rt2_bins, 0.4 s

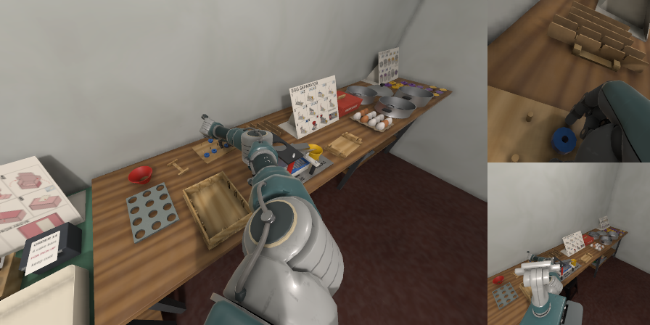R 489 -708 25, 21 -15 -97, -57 -82 0, 28, tips 15 17 125, 15 77 126, 6 43 74, -10 40 66, -21 39 60. Base. Head -65 45. Camera 87 -80 626, 30 -64 -71, -91 -42 0

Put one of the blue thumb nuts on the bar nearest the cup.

0 128 128 128 128 128 128 255 128 139 128 128 116 128 128 128 128 128 128 128 128 128 128 128 128 128 128 128
